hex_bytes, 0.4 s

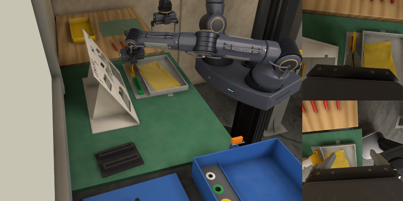R 63 641 1409, 0 100 0, 96 0 28, 110. L -111 725 1253, -14 86 50, 96 0 28, 3. Base. Camera 783, -1 61 79, 100 1 0

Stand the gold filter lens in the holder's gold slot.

8008008008008008000007D67F786C8127F080DFF9800800800
